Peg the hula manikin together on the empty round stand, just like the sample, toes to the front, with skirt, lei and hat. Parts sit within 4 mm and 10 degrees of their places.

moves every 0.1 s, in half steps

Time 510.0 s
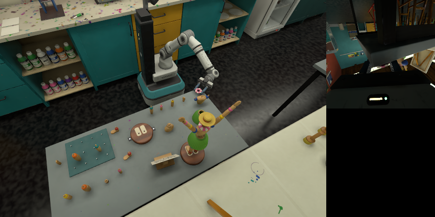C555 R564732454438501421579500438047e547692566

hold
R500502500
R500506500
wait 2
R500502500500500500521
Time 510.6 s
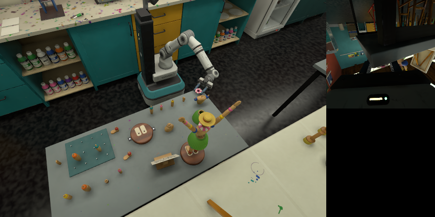C555 R564733454438501421579499438047e548693566

hold
hold
hold
hold
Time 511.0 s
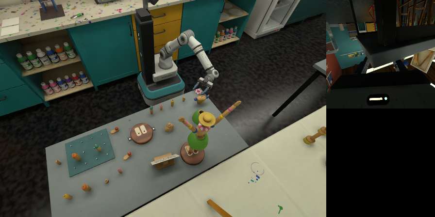C555 R563733454438501421579499438068e548693566

hold
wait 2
R518498519
R535496541
R546496558503500500500
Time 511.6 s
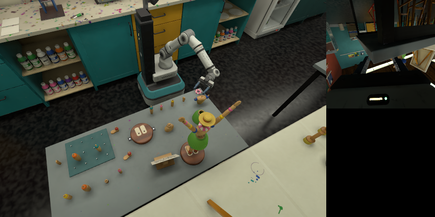C555 R567732458438501421579499438068e549692568

R548502564506502501500
R549526573518504504500
R548554581531506507500
R545574590537506509500
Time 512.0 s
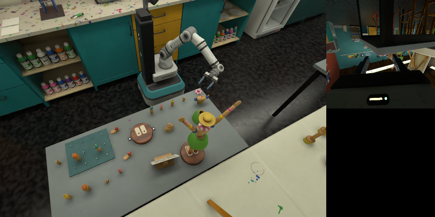C555 R576736471437508423578506437068e554691575

R541584592543506512500
R537584593545504516500
R534586595546502517500
R532584597548500519500
